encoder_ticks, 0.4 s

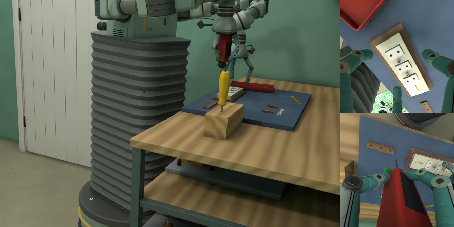R joints 93 14 -79 97 -126 121 128, 466 4 1002, -1 5 -100, -7 100 5, 37, tips 0 -23 144, 24 13 146, -27 11 146. L joints 102 46 -112 126 -117 89 71, 398 206 890, 0 1 -100, 94 33 0, 93, tips 0 55 147, 47 -27 147, -47 -27 147. Torso joints 334. Base. Camera 1322 -1196 1180, -65 71 -27, 72 69 6
3109,2208,1147,3147,609,3428,3503,37,0,-23,144,24,13,146,-27,11,146,3207,2572,776,3481,711,3063,2860,93,0,55,147,47,-27,147,-47,-27,147,334,0,0,2048

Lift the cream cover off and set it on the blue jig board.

3120,2296,1133,3155,626,3424,3429,22,0,2,131,-11,-6,122,12,-7,121,3171,2480,790,3462,697,3044,2947,93,0,55,147,47,-27,147,-48,-27,147,334,0,0,2048
